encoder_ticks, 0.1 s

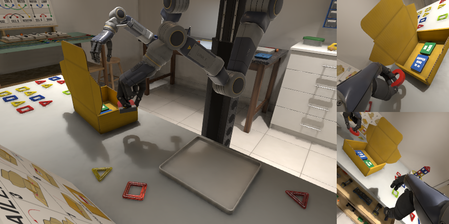R joints 99 32 -61 114 60 -85 -28, 405 -375 944, 16 4 -99, 95 26 17, 57, tips 15 11 124, 23 82 125, 6 83 125, -10 40 66, -21 39 59. L joints -3 34 -13 89 16 -85 -10, 559 55 914, 2 -1 -100, -87 50 -2, 8, tips 14 -37 124, 22 -60 125, 3 -59 125, -10 -43 56, -22 -42 51. Torso joints 581. Base. Camera 926 555 1209, -64 -60 -47, -69 72 3
3170,2416,1353,3344,2727,1084,1730,57,15,11,124,23,82,125,6,83,125,-10,40,66,-21,39,59,2013,2439,1902,3061,2225,1083,1935,8,14,-37,124,22,-60,125,3,-59,125,-10,-43,56,-22,-42,51,581,0,0,2048

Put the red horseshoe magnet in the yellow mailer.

3170,2416,1353,3344,2728,1084,1729,57,15,11,124,23,82,125,6,83,125,-10,40,66,-21,39,59,1910,2453,1873,3043,2086,1093,2157,0,20,-70,107,20,-40,117,5,-42,116,-10,-43,56,-21,-42,51,581,0,0,2048
